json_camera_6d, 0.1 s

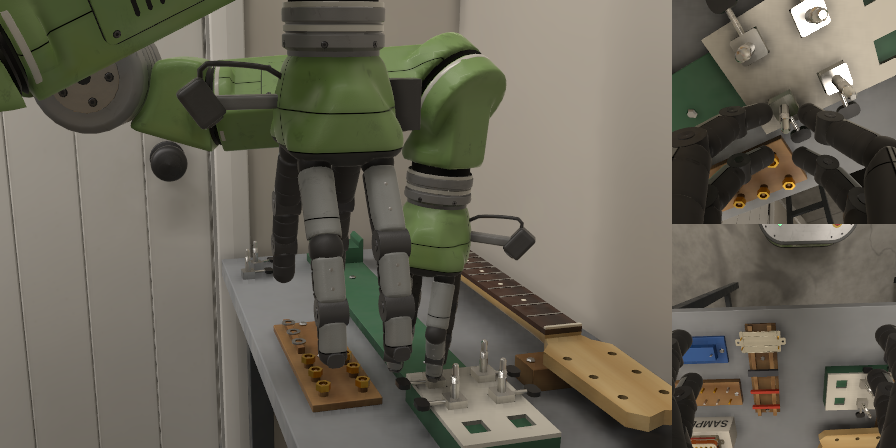R -2 45 504, 0 97 24, -24 -24 94, 126, tips 18 -74 147, 18 74 147, -18 74 147, -18 -74 147. L 78 124 759, -9 97 23, -25 20 -95, 17, tips 19 17 147, 18 -16 147, -18 -15 147, -18 15 147. Base. Camera 1222, 0 -97 -24
{"right": {"position": [-0.002, 0.045, 0.504], "rotation": [-0.971, 0.058, -0.233, -0.240, -0.236, 0.941], "gripper": 0.126, "thumb": [0.018, -0.074, 0.147], "index": [0.018, 0.074, 0.147], "middle": [-0.018, 0.074, 0.147], "ring": [-0.018, -0.074, 0.147]}, "left": {"position": [0.078, 0.124, 0.759], "rotation": [0.963, 0.145, -0.227, -0.254, 0.204, -0.946], "gripper": 0.017, "thumb": [0.019, 0.017, 0.147], "index": [0.018, -0.016, 0.147], "middle": [-0.018, -0.015, 0.147], "ring": [-0.018, 0.015, 0.147]}, "base": [0.000, 0.000, 0.000]}

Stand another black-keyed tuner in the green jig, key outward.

{"right": {"position": [-0.001, 0.045, 0.504], "rotation": [-0.971, 0.059, -0.233, -0.240, -0.235, 0.942], "gripper": 0.126, "thumb": [0.018, -0.074, 0.147], "index": [0.018, 0.074, 0.147], "middle": [-0.018, 0.074, 0.147], "ring": [-0.018, -0.074, 0.147]}, "left": {"position": [0.078, 0.124, 0.759], "rotation": [0.963, 0.144, -0.227, -0.254, 0.204, -0.945], "gripper": 0.018, "thumb": [0.019, 0.017, 0.146], "index": [0.018, -0.017, 0.147], "middle": [-0.018, -0.016, 0.147], "ring": [-0.018, 0.017, 0.146]}, "base": [0.000, 0.000, 0.000]}
